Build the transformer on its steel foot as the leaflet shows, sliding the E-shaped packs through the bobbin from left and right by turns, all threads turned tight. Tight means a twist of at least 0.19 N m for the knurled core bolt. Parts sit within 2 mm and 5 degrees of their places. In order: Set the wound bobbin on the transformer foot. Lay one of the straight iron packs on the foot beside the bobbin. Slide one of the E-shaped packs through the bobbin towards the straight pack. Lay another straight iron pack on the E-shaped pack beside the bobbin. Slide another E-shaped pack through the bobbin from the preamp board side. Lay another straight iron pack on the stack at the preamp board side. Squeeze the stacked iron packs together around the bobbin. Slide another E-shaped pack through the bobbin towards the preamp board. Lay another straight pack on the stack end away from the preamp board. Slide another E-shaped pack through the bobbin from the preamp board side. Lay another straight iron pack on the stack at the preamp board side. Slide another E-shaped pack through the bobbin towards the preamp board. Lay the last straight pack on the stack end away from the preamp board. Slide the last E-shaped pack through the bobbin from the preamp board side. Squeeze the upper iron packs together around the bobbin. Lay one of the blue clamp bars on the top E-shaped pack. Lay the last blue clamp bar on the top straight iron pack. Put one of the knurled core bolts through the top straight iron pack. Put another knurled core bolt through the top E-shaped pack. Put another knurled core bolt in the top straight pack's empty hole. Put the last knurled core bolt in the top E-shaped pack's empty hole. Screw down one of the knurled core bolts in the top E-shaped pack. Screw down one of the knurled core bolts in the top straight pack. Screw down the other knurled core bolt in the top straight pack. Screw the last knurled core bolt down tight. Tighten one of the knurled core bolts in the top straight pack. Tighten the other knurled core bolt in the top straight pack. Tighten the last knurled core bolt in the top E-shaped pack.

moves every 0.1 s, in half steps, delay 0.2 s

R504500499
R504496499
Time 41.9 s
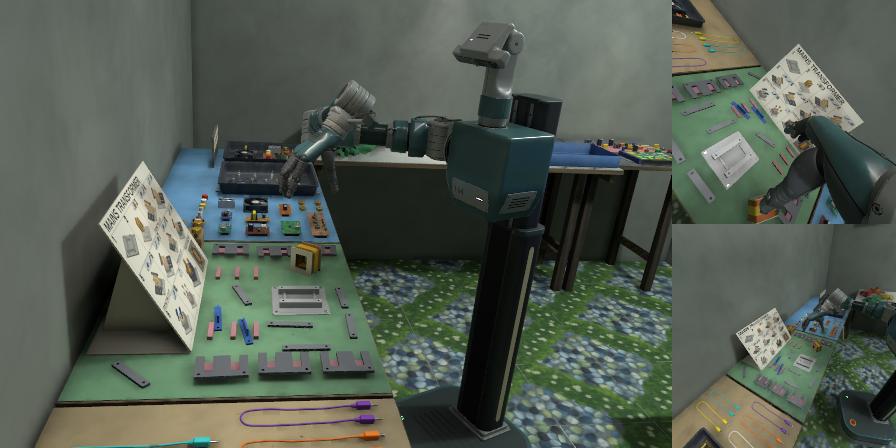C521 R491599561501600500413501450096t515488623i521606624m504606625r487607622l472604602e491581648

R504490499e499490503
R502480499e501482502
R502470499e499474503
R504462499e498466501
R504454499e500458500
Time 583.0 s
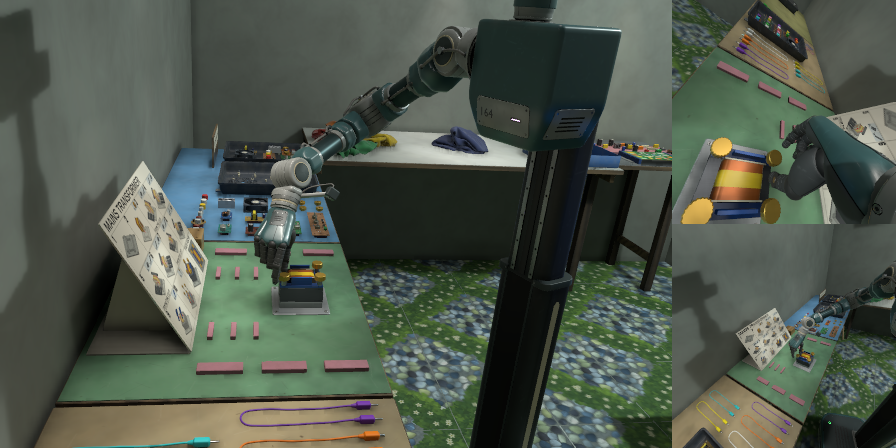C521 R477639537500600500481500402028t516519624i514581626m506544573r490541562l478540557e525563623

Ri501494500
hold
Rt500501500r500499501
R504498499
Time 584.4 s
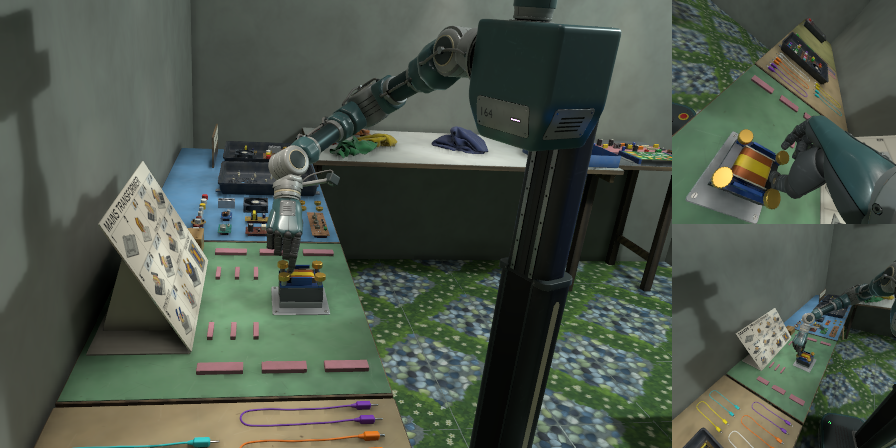C521 R484634543501600500513500401023t515521624i515574626m506544574r490540566l479540559e523558626

R529500528500446500500
R529500528500444500500
R529500528500444500500
R527500527500446500500
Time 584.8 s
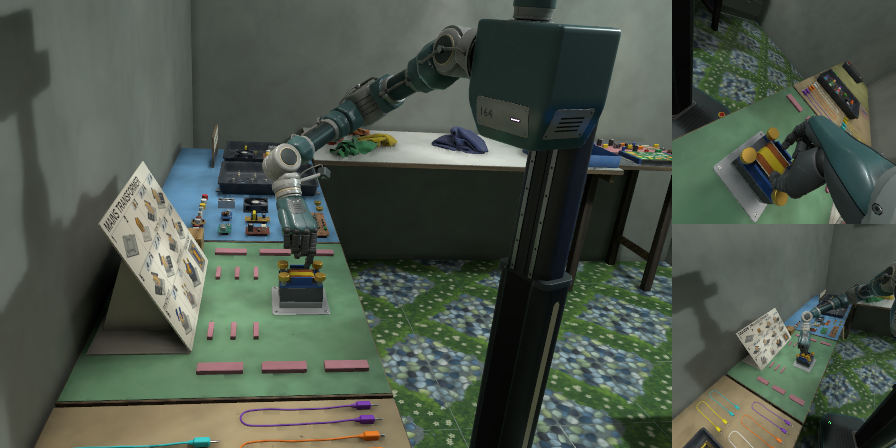C521 R489634549501600499551499414023t515521624i515574626m506544574r490540566l479540559e522557625

R526504525500450500500
R523512522500456500500
R515522512502474499500
R508526504
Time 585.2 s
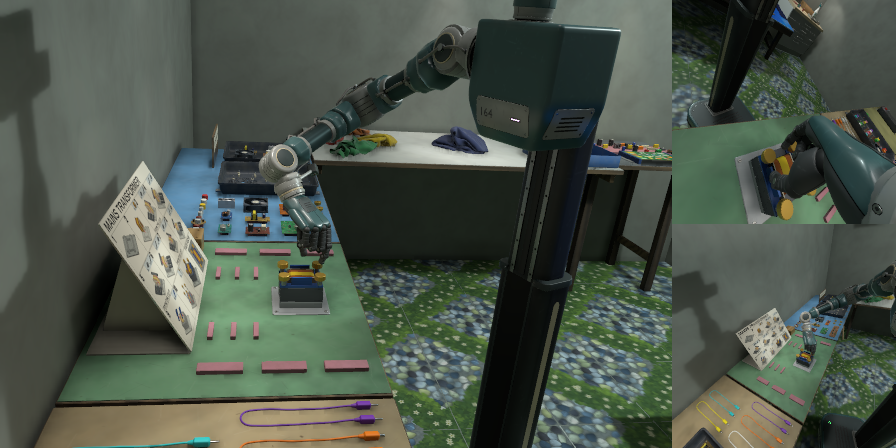C521 R495634555501600499581498441023t515521624i515574626m506544574r490540566l479540559e520558624

R504518499
R504506499500500500500
hold
hold
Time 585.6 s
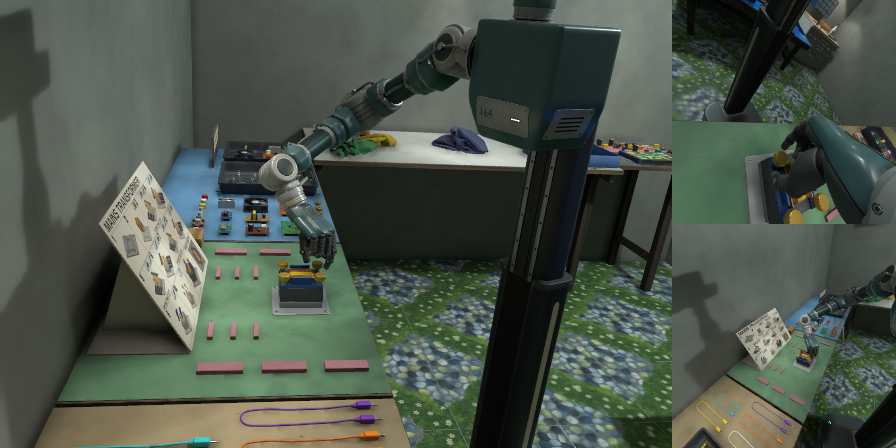C521 R497639557502600500587498451023t515521624i515574626m506544574r490540566l479540559e520560622

hold
R503498497t500503501i500495500
R505498496
R505498496t500504500i500495500
Rt500506500i500495500
Ri500495500
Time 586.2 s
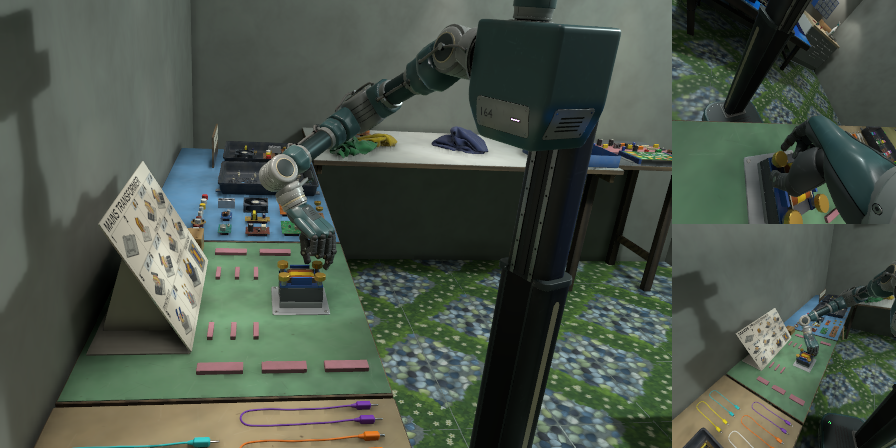C521 R497639556502600500587498451019t515523625i515571626m506544574r490540566l479540559e520561622

Rt500505500i500495500
Rt500505500i500495500
Rt500501499i500498499
Rt501515495i502484494m500500499r500500499l500500499
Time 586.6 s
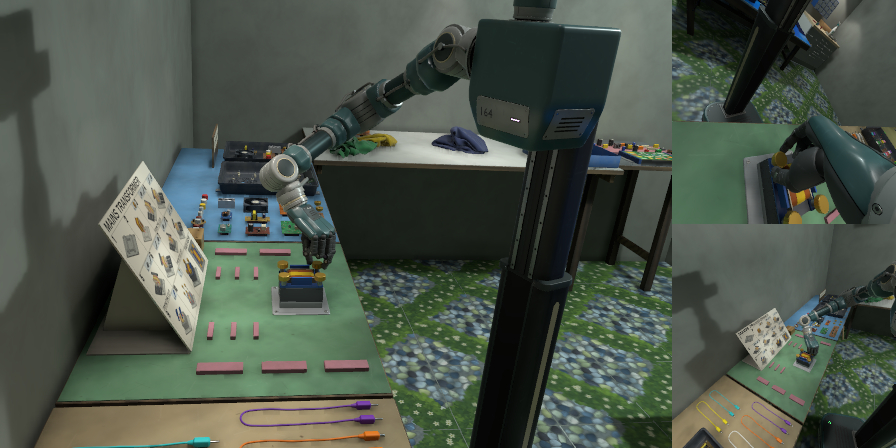C521 R497639556502600500587498451011t515529625i515566626m506544574r490540566l479540559e520561622

Rt503528488i505471487m500500497r500500497l500500497
Rt504537482i507463480
Rt504536483i507463481m500500497r500500497l501500497
R503498501501502502500m500500497r500500497
R502498499501514502500m500500497l500500498
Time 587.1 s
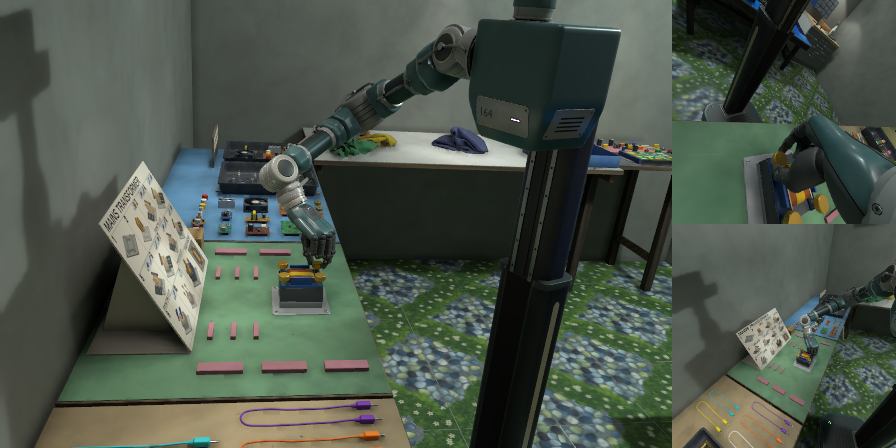C521 R497639556502600499587498451008t516531624i517564625m506544572r490540563l479540557e520561622

R502498499500528500500m500500497r500500497l500500498
R502498499500536500500
R500498500500538500500t507536483m500500497r500501497l500501498
R499498498500538500500
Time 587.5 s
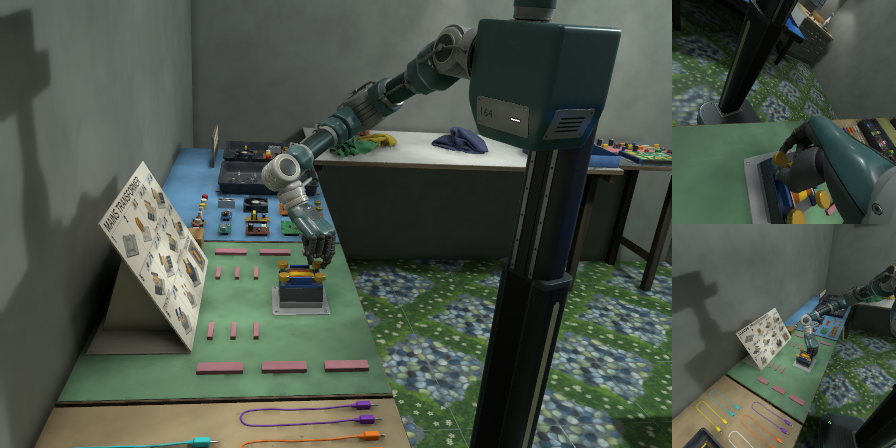C521 R497639556502600500582498442007t513531624i515564625m506544568r491540560l479540554e521559624

R499498498498538501500m500500497r499501498l500501498
R499498498499538503500
R499498498501538502500
R499496498500538500500t509536483m500501499r500502499l500501499
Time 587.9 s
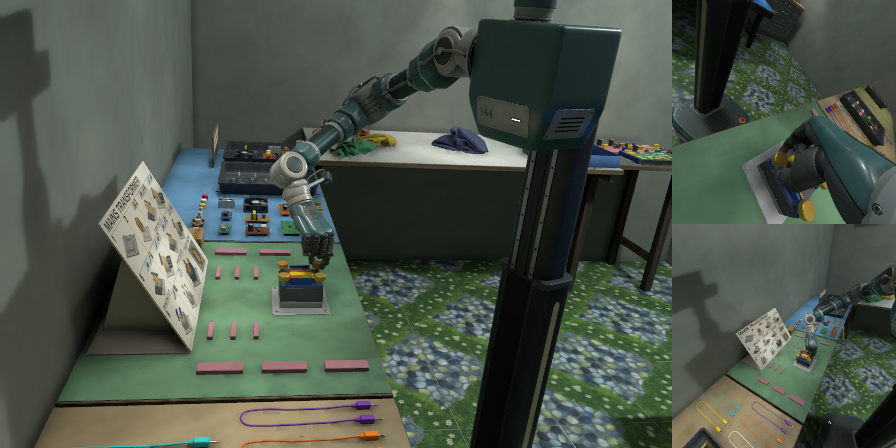C521 R497639556502600499563498422007t513531624i516564625m506544565r490541557l479541552e525556628

R499496498500538500500
R497498499501538502500
R500496500501538502500
R498496501498538501500
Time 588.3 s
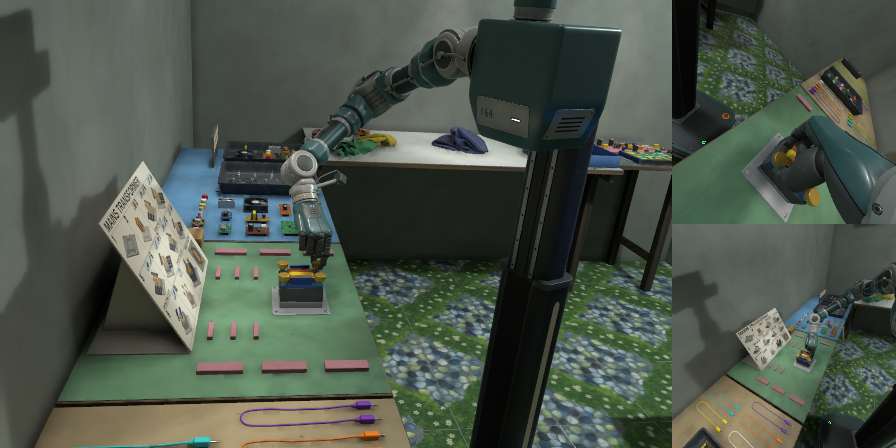C521 R497639556502600500539499408008t513531624i516564625m506545563r490542556l478542551e527551632

R497496499498538501500e500468513
R497498499501538502500
R497496499501536502500
R497496499501528502500t511536482i507464482
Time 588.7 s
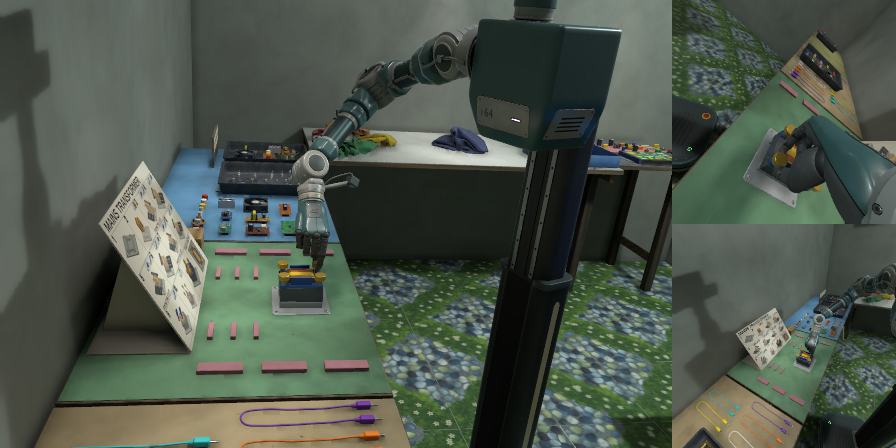C521 R498639556502600499512499401008t512532624i516564625m506545563r490543556l478542551e528545635

R497496499501520502500
R497496499501514502500
R497496499501512502500
R498496501500514500500
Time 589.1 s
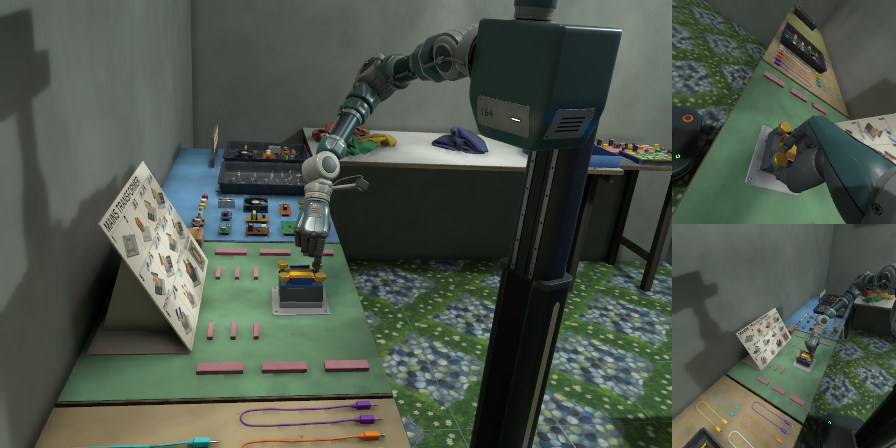C521 R498639556502600499491500400008t512532624i516564625m506545563r490543556l478542551e528541636

R498496501500514500500
R497496499501514502500
R497496499501514502500
R497496499501514502500t512536482
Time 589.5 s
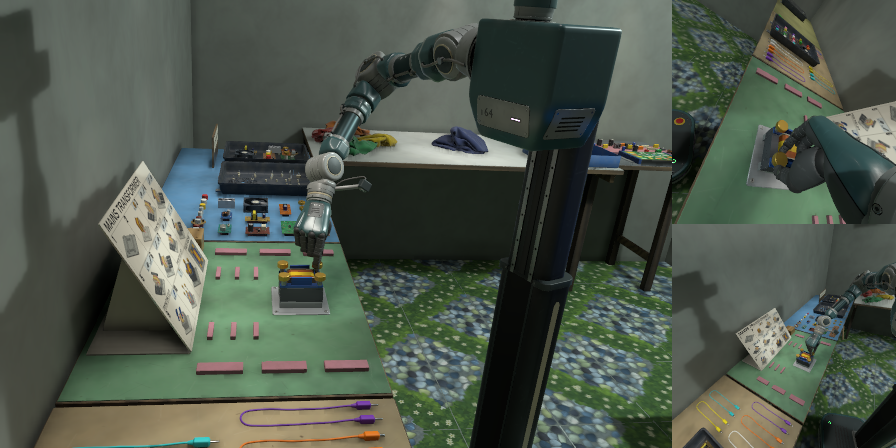C521 R498639556503600499482500402008t512532624i516564625m506545563r490543556l478542551e528540637

R497496499501512502500
R498496501501512502500
R500496500500516500500e505498502
R499496498500524500500
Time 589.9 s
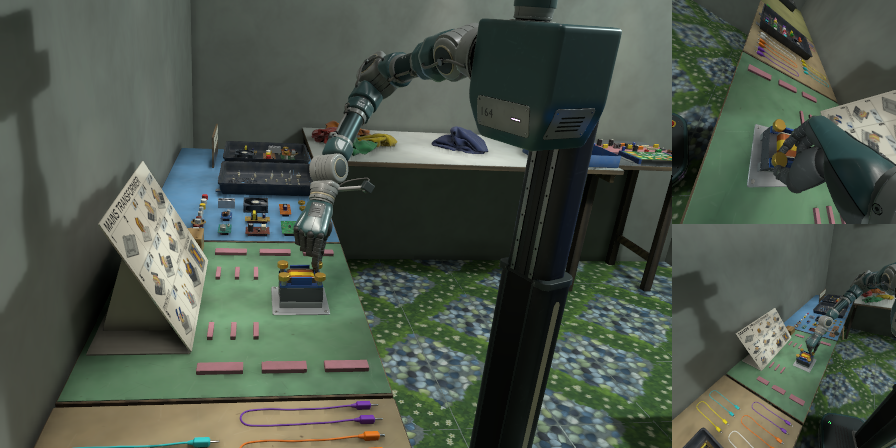C521 R497639556502600499473500404008t513531624i516563625m506545563r490543556l478542551e529540637

R500496500500530500500
R500496500503524501500t513537482i507465483e533520509
hold
hold
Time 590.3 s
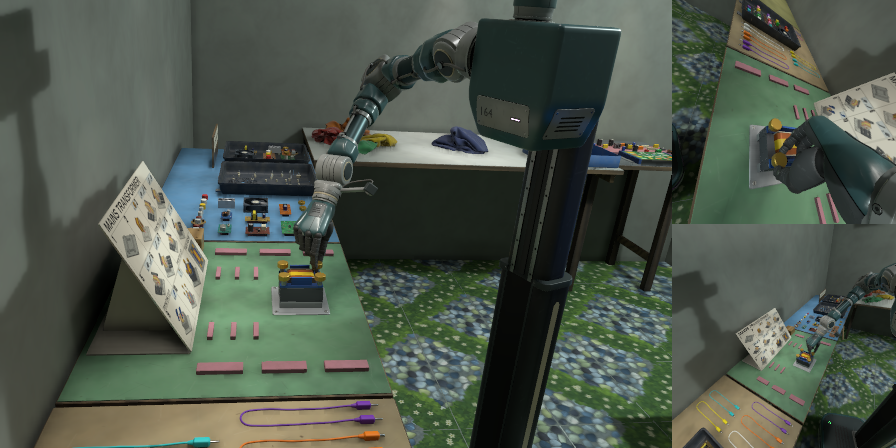C521 R497639556502600499459500409008t513531624i516563625m506545563r490543556l478542551e534543639

hold
Rt508520493i503481493
Rt499500500i500499500
Rt500499500i500501500
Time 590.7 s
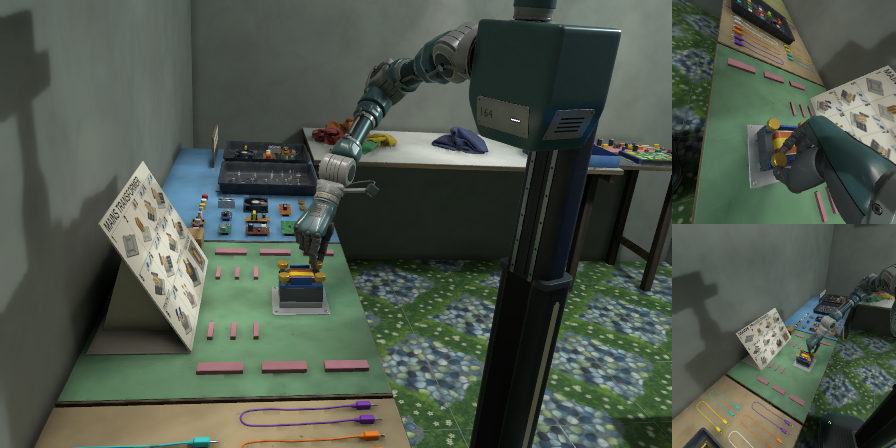C521 R497639556502600499455500411008t513531624i516563625m506545563r490543556l478542551e535544639

R501498502t500499500i499501500
R503500501500500500500t500499499i499502499
Rt500498500i500502500
Rt501492500i500508500m500499504r500499504l500499503
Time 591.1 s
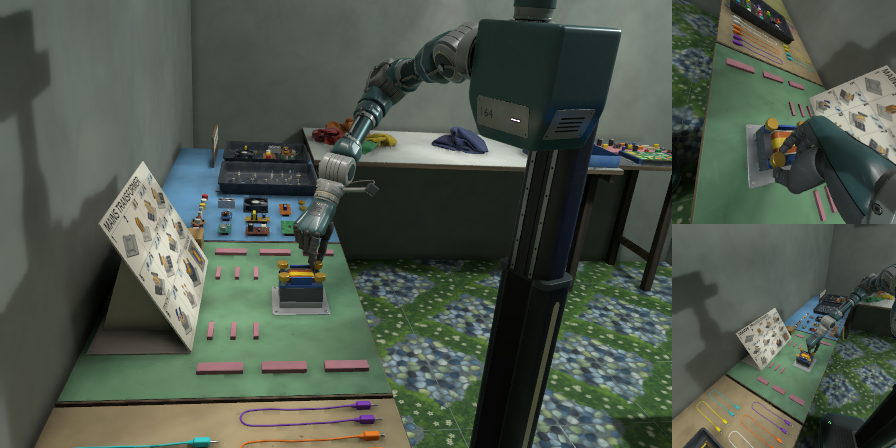C521 R497639556502600499455500411012t513528624i516566626m506545563r490543556l478542551e536544639

Rt502493500m500498507
Ri500504500m500498507r500497504l501498506
Ri499499500m500500506r500499505l500499503
Rt501500501m500501504l500500503
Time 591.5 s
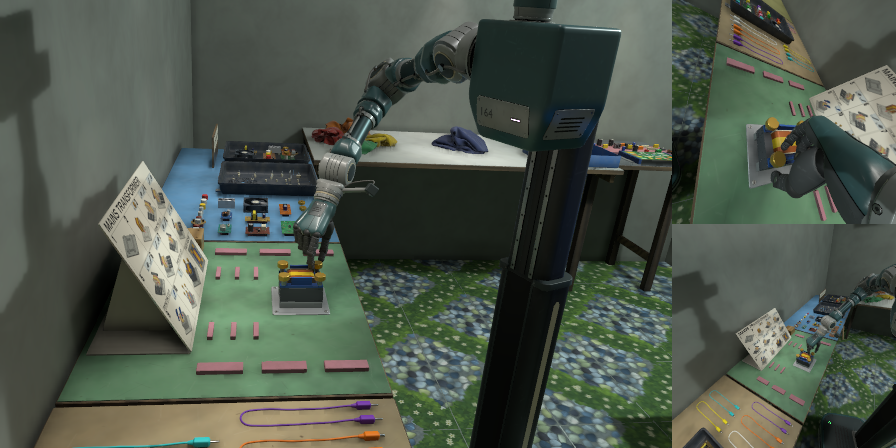C521 R497639556502600499455500411022t514522624i515573626m506543568r490542559l478541554e535544639

Ri500499500m500501503r500500504l500500502
hold
Rt500501500r500500502
Rl501500501
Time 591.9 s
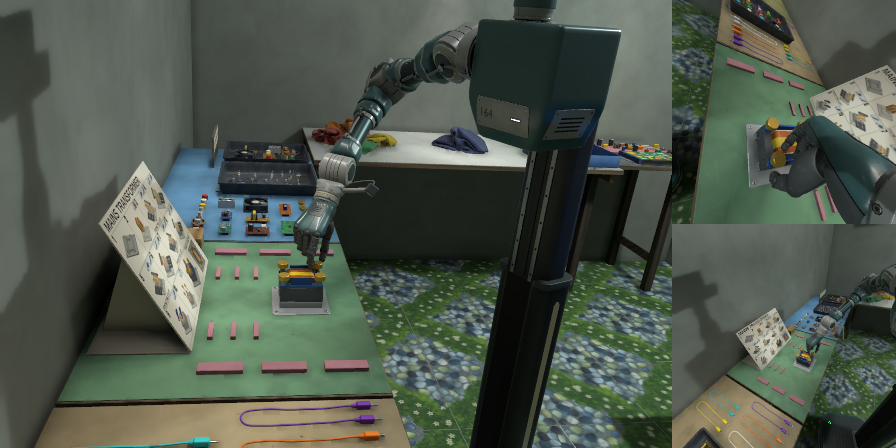C521 R497639556502600499455500411022t515521625i515572626m507544574r490540565l478540558e535544639

R503488497500498500500
R504472494500494500500
R503470486500480500500l500499501e468460499
R504482477501464502500e459476487
R502494471501456502500e462496482
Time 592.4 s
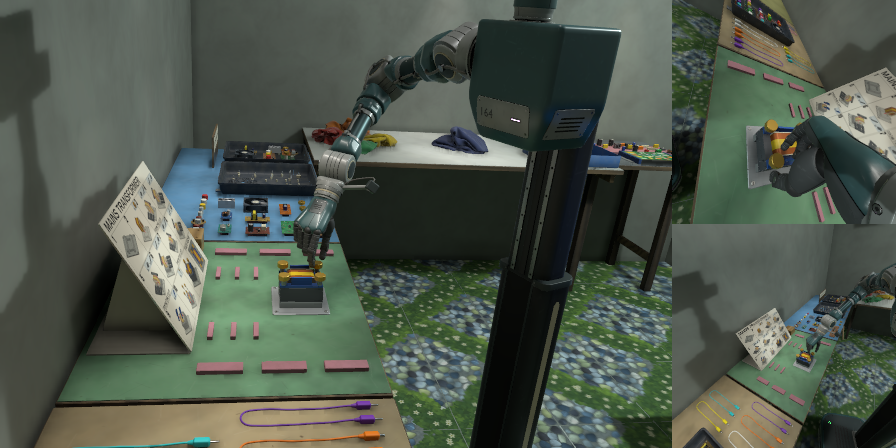C521 R497636556502600499456500410021t515522625i515572626m506544574r490540566l479540559e534541639

R504498471500452500500e474516482
R508498469500448500500
R509498467500448500500
R509498467500448500500
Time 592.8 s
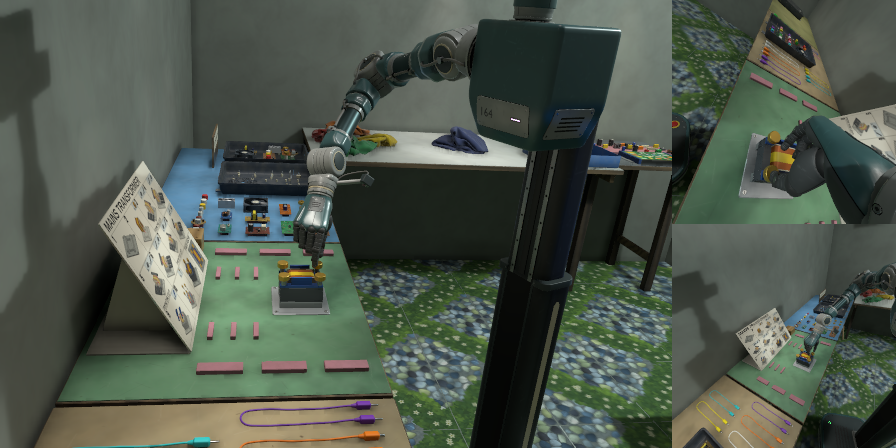C521 R497634551501600500485500401021t515522625i515572626m506544574r490540566l479539560e527541636

R509500467500448500500
R508504469498452501500
R506510475500458500500
R505518483501470502500
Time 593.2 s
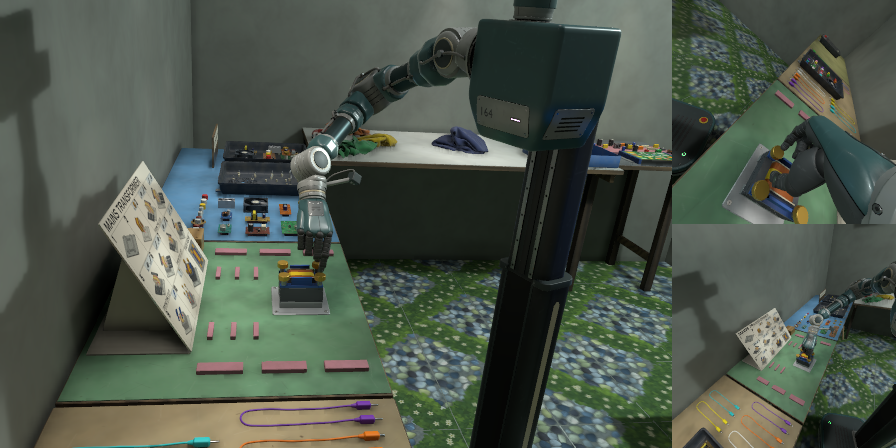C521 R499634545502600500520500402021t515522625i515572626m506544574r490540566l479539560e525551631

R503524490
R504522499500498500500
hold
hold
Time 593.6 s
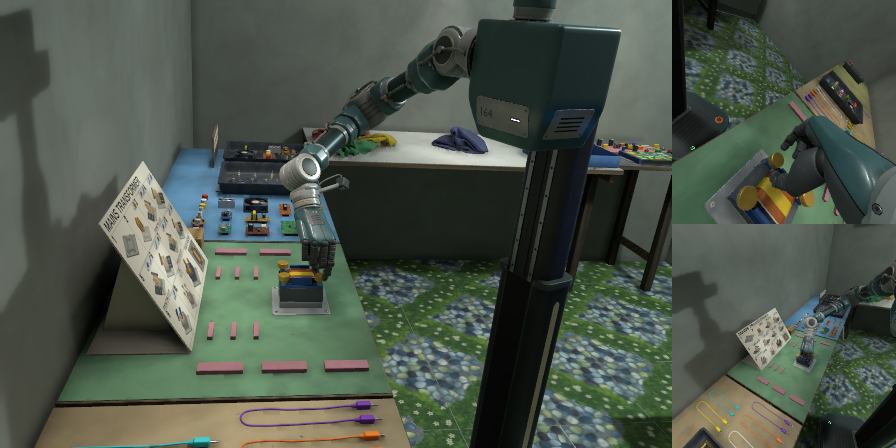C521 R499638540501600500545499411021t515522625i515572626m506544574r490540566l479539560e523560625

hold
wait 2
Rt501506500i500494500
R504498499t500506500
Rt500505500i500494500
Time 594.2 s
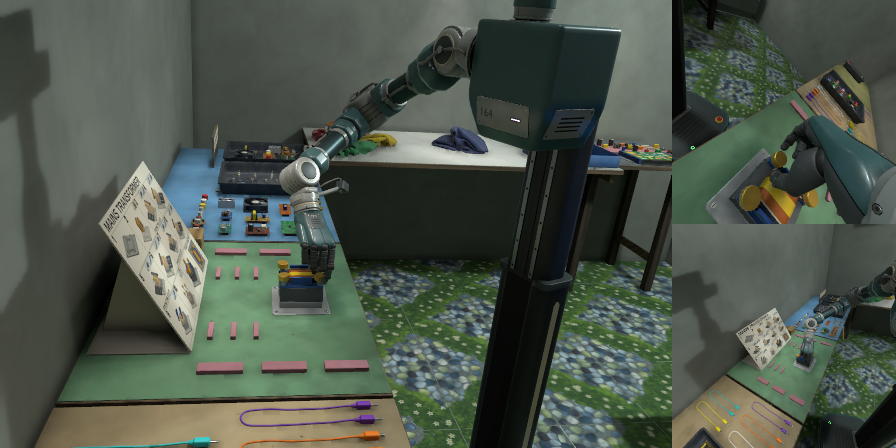C521 R499639540501600499545499411021t515522625i515572626m506544574r490540566l479539560e524560624

R503498501t500505500i500494500
R503498501t500505500i500496500
Rt500505500i500499499
Rt500506498i501489497
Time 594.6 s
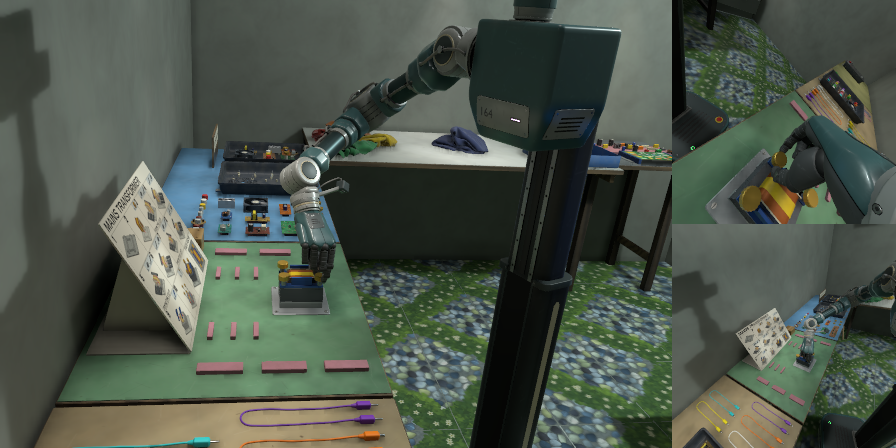C521 R499639540501600499545499411011t515528625i515566626m507544574r490540566l479539560e524560625

Rt502521492i504474491m500500498r500500498l500501498
Rt504533485i507462483m500500497r500500497l501500497
R502498499t504537482i508460479m500500497r500500497l501501497
Rm500500497r500500497l501501497
Rt504536482i508461480m500500497r500500497
R502498499501502502500m500500497r500500497l500500498
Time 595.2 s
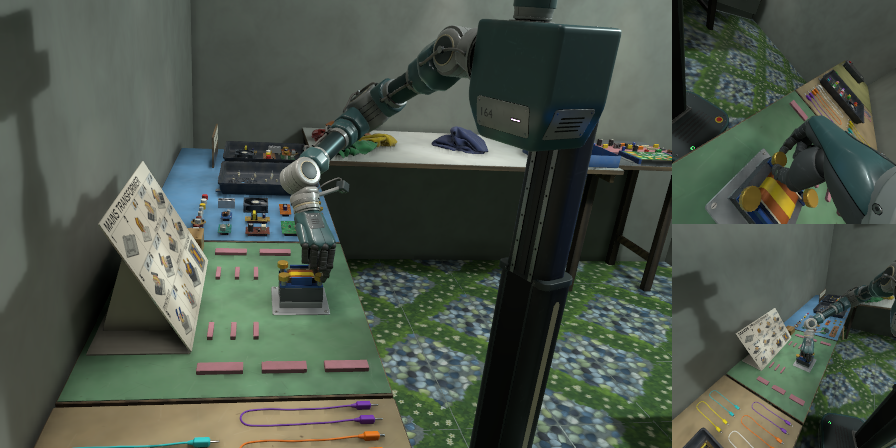C521 R499639540501600499545499411007t515532624i515564626m507544571r490540563l479539557e524560625

R502498499501514502500m500500497r500500497l500500498
R502498499500526500500
R502498499500532500500m500500497r500501497l500501498
R502498499500532500500
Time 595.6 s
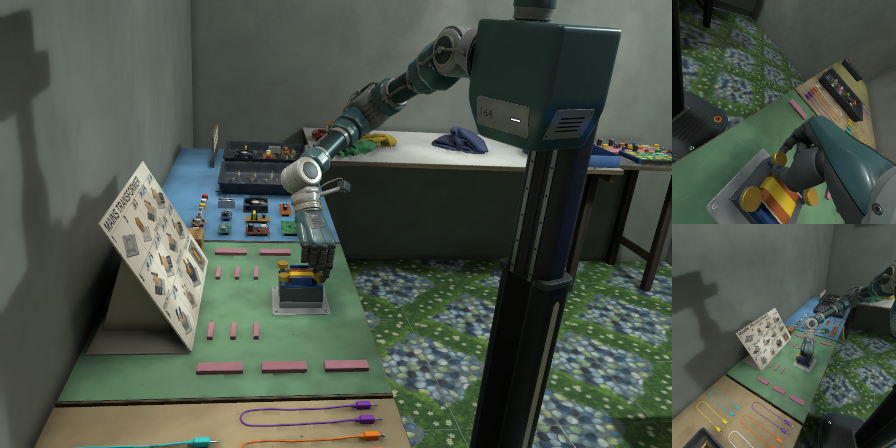C521 R499639540501600500541499409007t515532624i515564626m507544568r490540560l479540554e524560625

R499498498500532500500m500500497l500501498
R499496498501532502500t509536483m500501498r499501499
R497498499501534502500
R497498499501532502500
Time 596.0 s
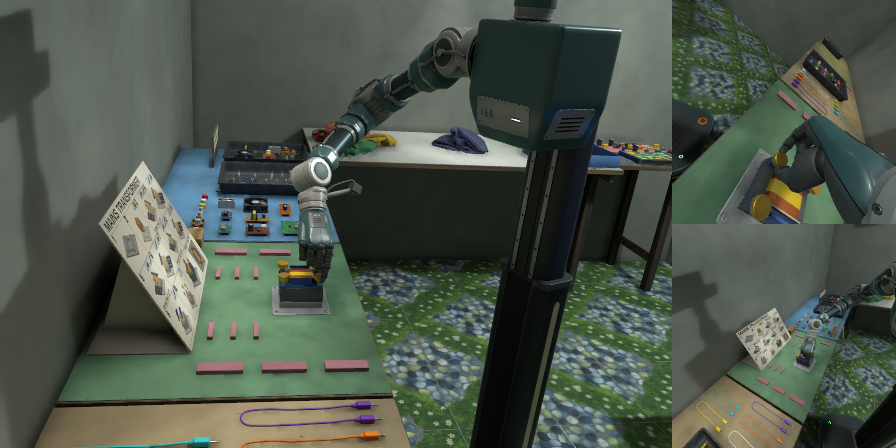C521 R500639540502600499519499402007t511532624i516564626m507544564r490541557l479541552e526557628

R498496501501524502500t513536482r500501499
R496498501501516502500
R496498499501514502500
R496496499501514502500t516536482r500501500
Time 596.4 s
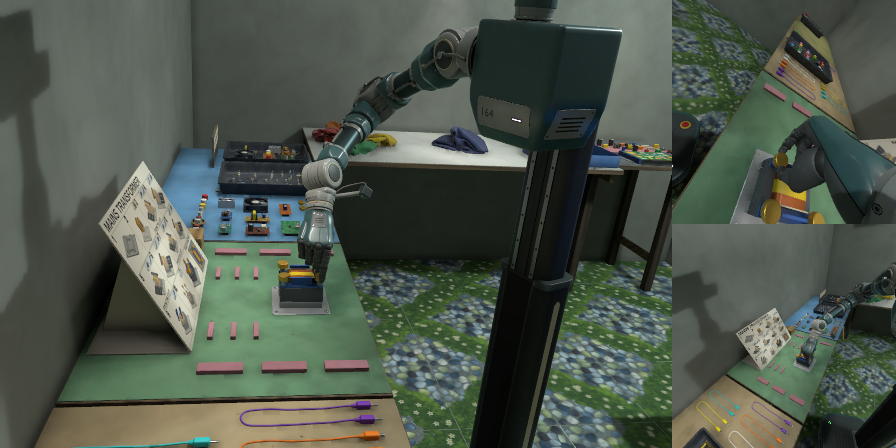C521 R500639540502600500498500400007t507533623i517563626m507545563r490542556l478542551e529555631

R502500499500498500500
Rt517537482i506463480
hold
Rt518537481
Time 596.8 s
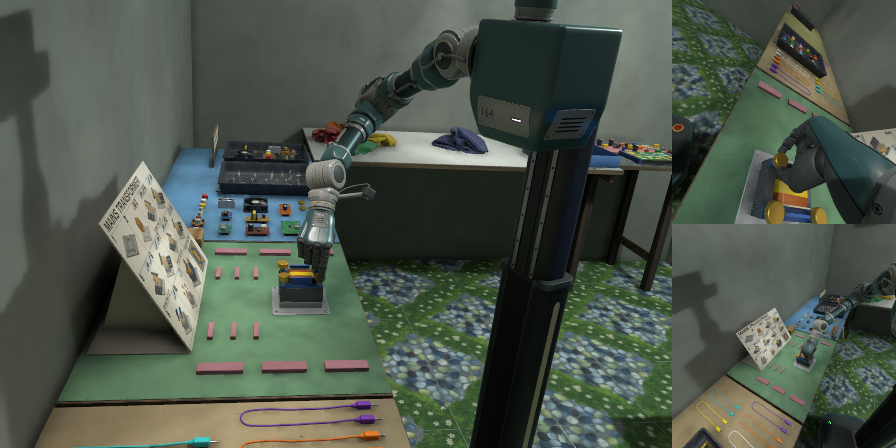C521 R500639540502600499493499400007t507532623i517563626m507545563r490543556l478542551e529555631

hold
Rt515529488i504471487
Rt505510498i501490497
Rt500499500i500501500
Rt500499500i500501500
Rt501499500i500501500
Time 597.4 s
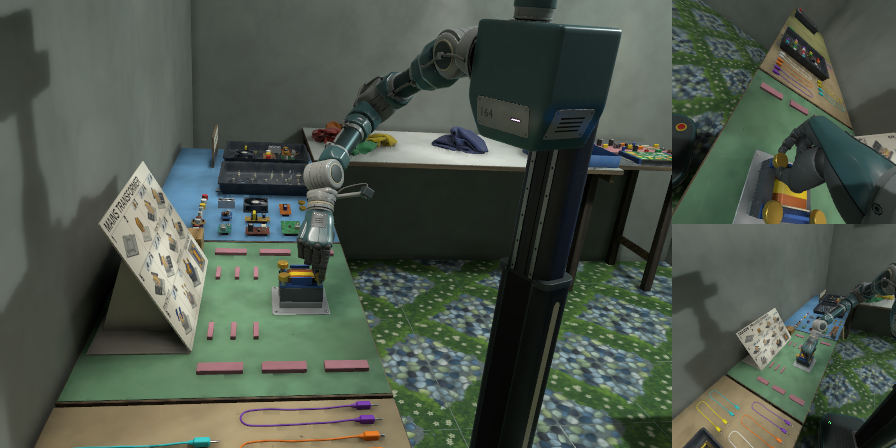C521 R500639540502600499494499400008t508531624i517563626m507545563r490543556l478542551e529555631

Rt501498500i500501500
Rt502493500i500504500m500499502r500499501l500499501
Rt504491500i499509499m500499505r500500503l501497503
Rt504494501i498508499m500498507r500498506l500498505
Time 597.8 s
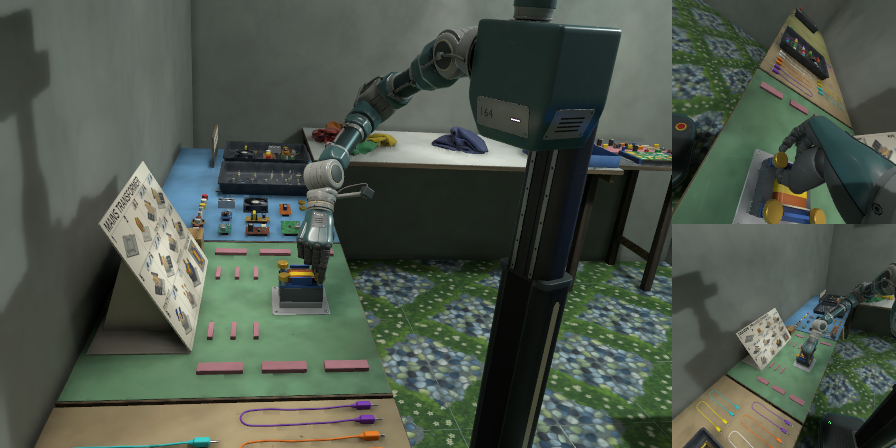C521 R500639540502600499494500400012t508529624i517567626m507545563r490543556l478542551e529555631

Rt504497500i498502499m500499507r500499503
Rt503500500m499500505r500497504l500500502
Rt502500500i500498500m499501503r500498503l501500502
Rr500499503
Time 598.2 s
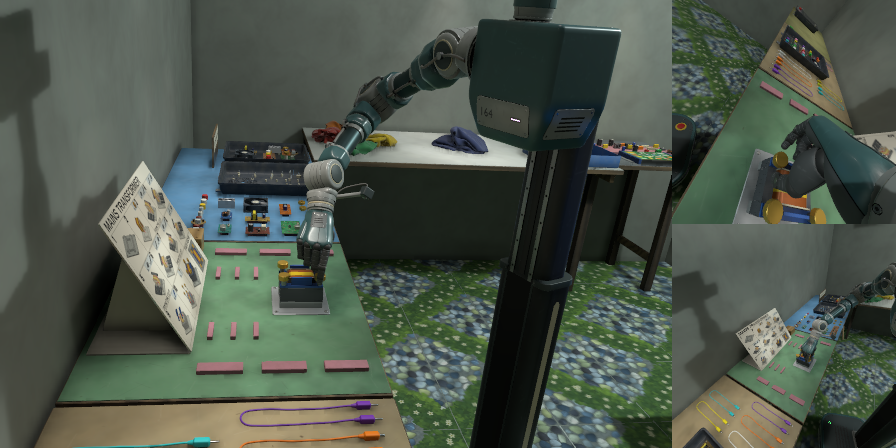C521 R500639540502600499494500400022t513521624i515574625m507543570r490541561l478539555e529555631

Rm500500502r500500502l500500502
Rl500500502
Rr500501502
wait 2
R503498497l500500501
hold
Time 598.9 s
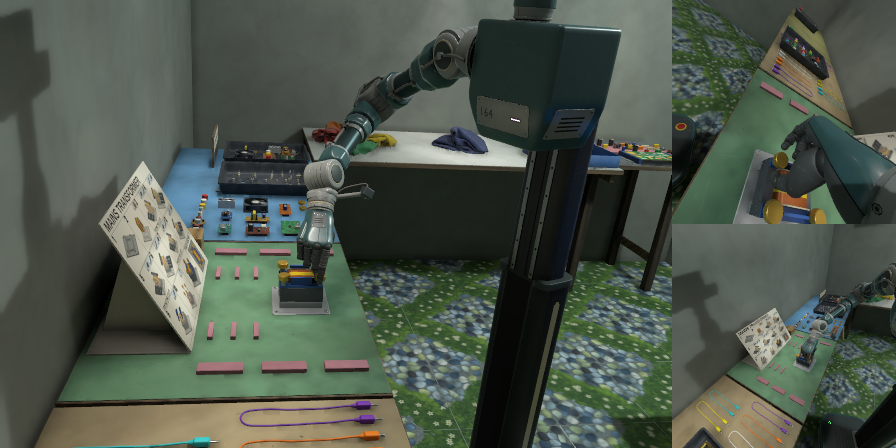C521 R500639540502600499494500400022t514521624i515573625m506543574r490540566l479539559e529555631

hold
hold
R499480498500494500500
R490464497500486500500
R473472497501470502500
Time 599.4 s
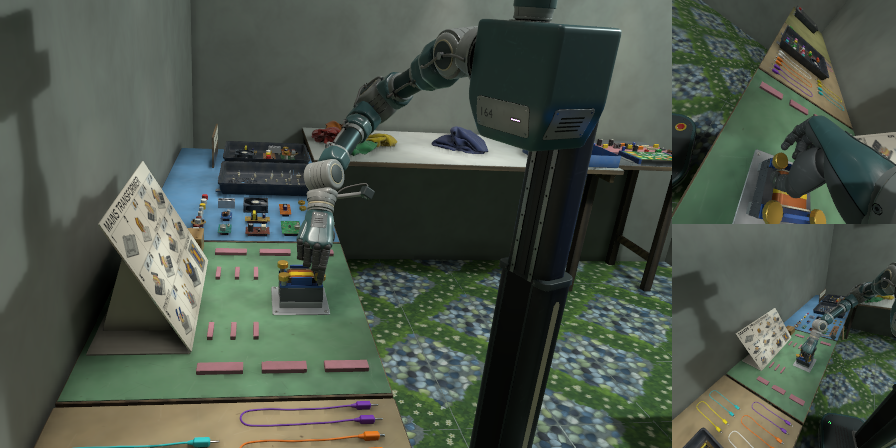C521 R500639540502600499494500400022t514521624i515573625m506543574r490540566l478539560e529555631

R462490495503454501500
R454498491502446499500
R454500491499444498500
R455498493500444500500
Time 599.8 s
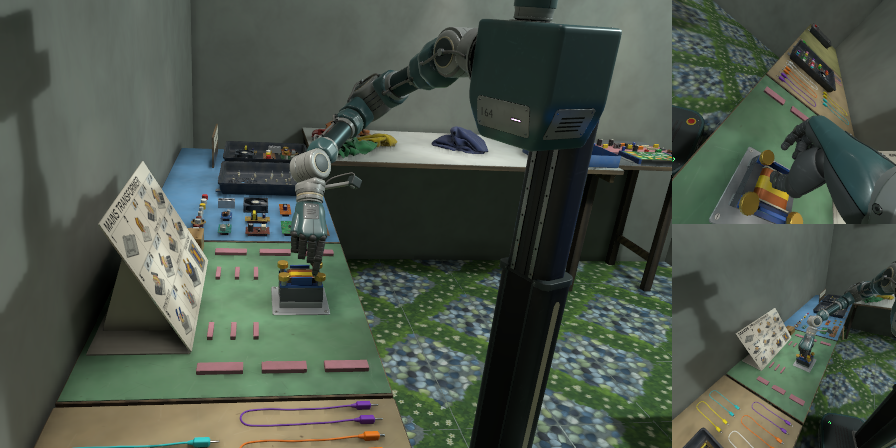C521 R495634540501600500515500401022t515521624i515573625m506543574r490540566l478539560e524555628

R457498494500446500500
R461504493500450500500
R468510494501456502500
R482520496501474502500
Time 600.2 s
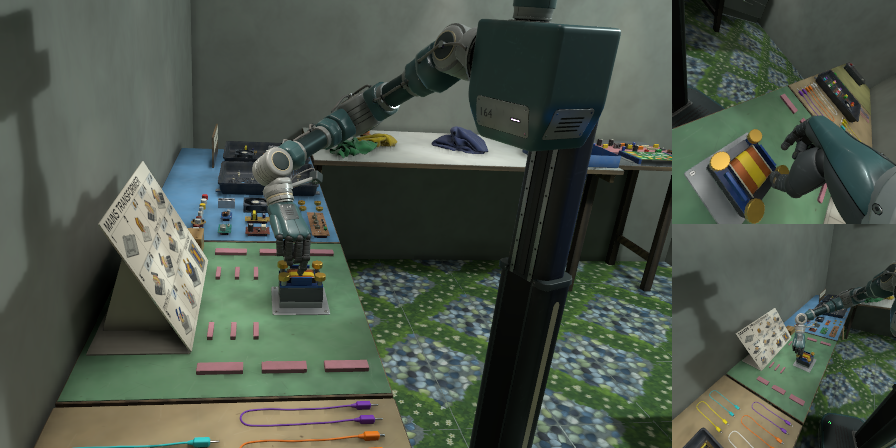C521 R484634538502600500554499416022t515521624i515573625m506543574r490540566l478539560e516563617

R496526499
R503518501500498500500
R503506501
hold
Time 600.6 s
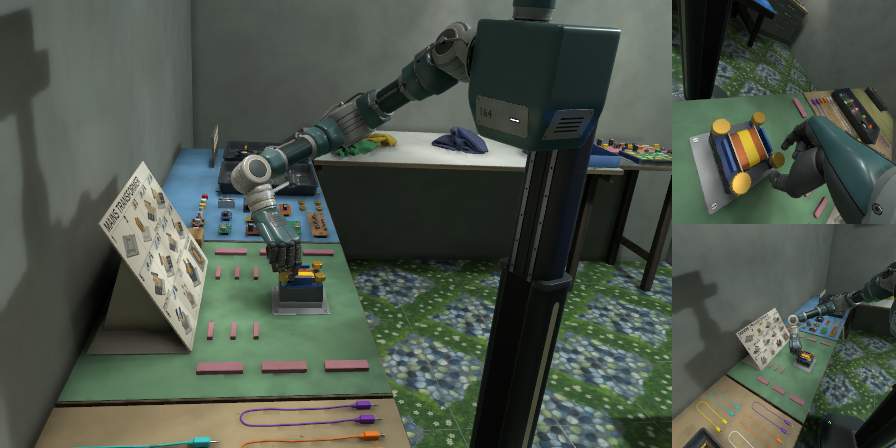C521 R479638538502600500570499429022t515521624i515573625m506543574r490540566l478539560e512567608

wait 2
Rt501504500i500496500
hold
Rt500504500i499496500
Rt500504500i500496500
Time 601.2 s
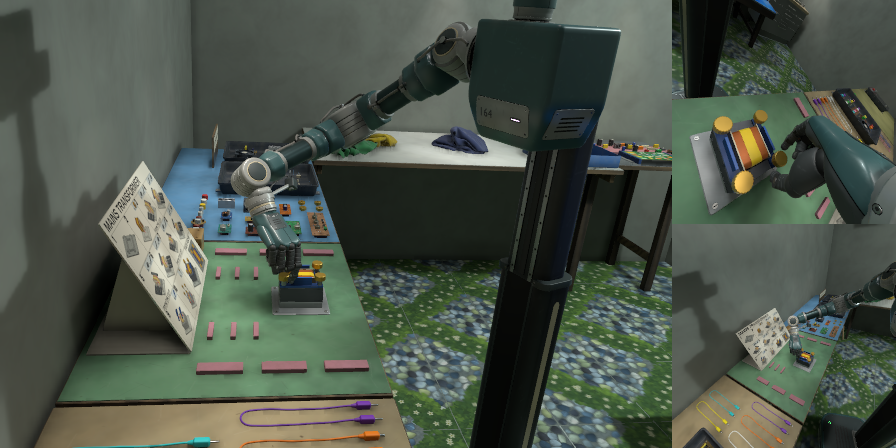C521 R479639538502600500570499429020t515522624i515572625m506543574r490540566l478539560e512568608

Ri500496500
Rt500504500i500495500
Rt500504500i500501500
Rt500504500i500501500
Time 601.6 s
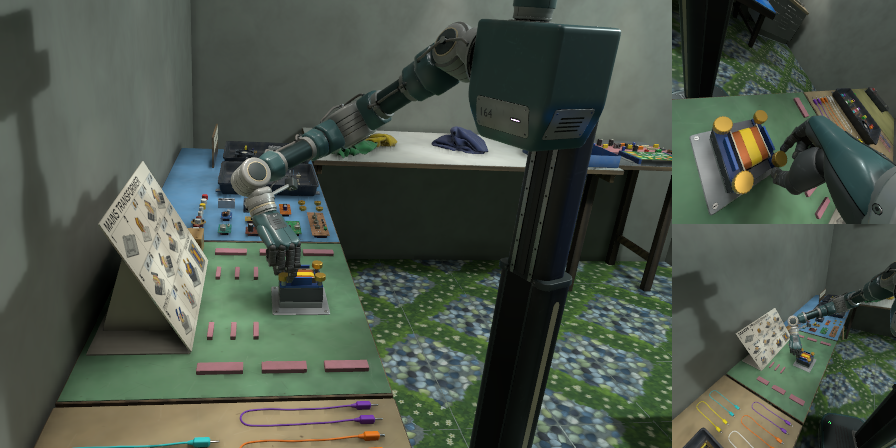C521 R479639538502600500570499429013t515527624i515568625m506543574r490540566l478539560e512568608

Rt500504500
Rt501512496i502485496m500500498r500500499l501500499
R503498497t503525490i505471489m500500497r500500497l501500497
Rt505535483i507462482m500500497
R504498501501502502500m500500497r500500497l501500497
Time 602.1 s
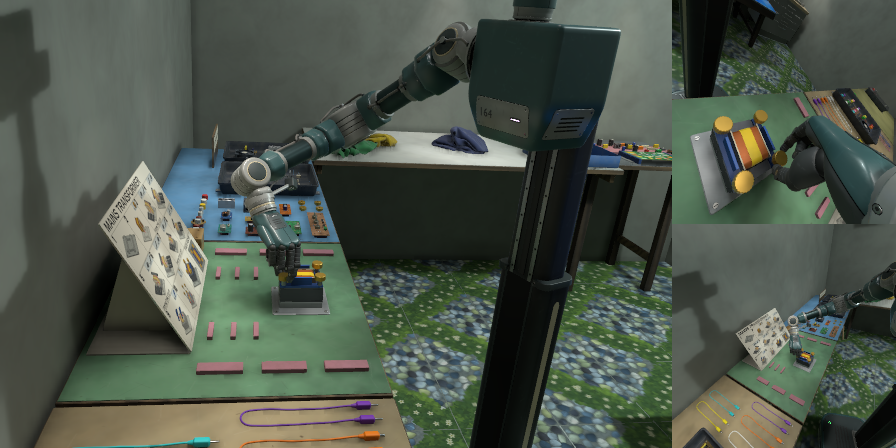C521 R479639538502600500570499429008t515532624i515567625m506543574r490541566l479539560e512568608

R504498501501512502500i500465482m500500497r500500497l501500497
R499498496500526500500t507535483m500500497r500500497
R499498496500532500500t508535482i506466483m500500497r500500497l500500498
R499498496498534501500m500500497r500500497l500500498
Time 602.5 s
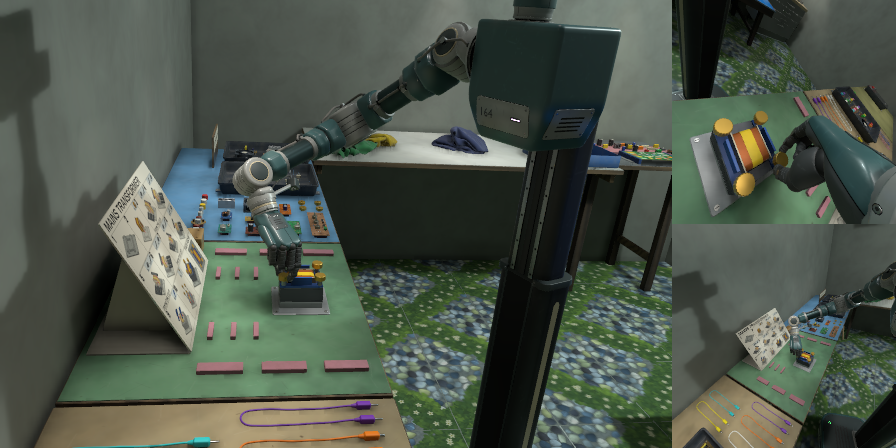C521 R480639538501600500568499426007t513532624i516564625m506543570r490540562l479539556e513568609

R497498497499534503500
R497496497499532503500t512535483m500500497r499501498l500501498
R494496496501526502500
R494496496501518502500
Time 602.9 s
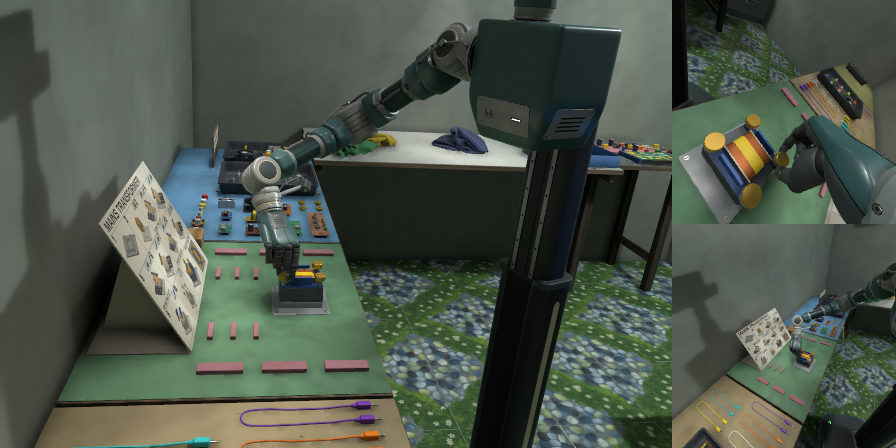C521 R480639538502600500549499413006t509533623i516564625m506544566r491540559l479539553e516567613

R495496498499514503500t516535483m500501498r500501499l500501499
R501500497500496500500
hold
Rt517535482i505467484m500501500r500501499l500501500
